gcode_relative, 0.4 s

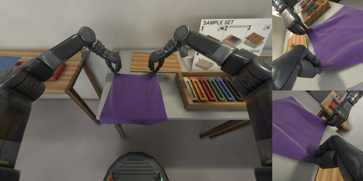R 614 -109 62, -1 1 -100, 0 100 1, 0, tips 15 38 125, 22 49 125, 4 48 126, -12 47 122, -27 49 110. L 614 122 56, -1 -2 -100, 0 100 -2, 0, tips 14 -39 125, 21 -49 125, 4 -49 126, -13 -47 122, -28 -49 109. Base. Head 0 43. Camera 163 0 469, 60 0 -80, 0 -100 0

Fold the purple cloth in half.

T1 G91 G1 X33.5 Y0.1 Z-23.2 A0.1 B0.2 C0.3 S0.0
T2 G91 G1 X33.7 Y-0.1 Z-24.2
